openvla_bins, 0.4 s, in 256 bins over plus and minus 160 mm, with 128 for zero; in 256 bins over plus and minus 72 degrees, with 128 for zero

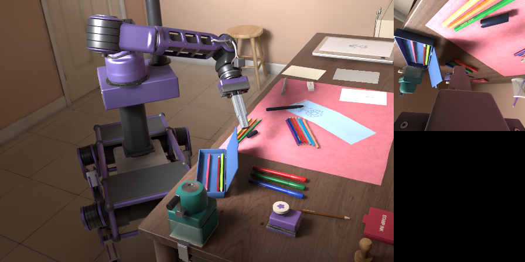R 133 -19 1134, 23 93 -28, 97 -18 19, 0. Camera 634, -7 -87 -50

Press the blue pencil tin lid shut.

132 145 101 128 132 130 0
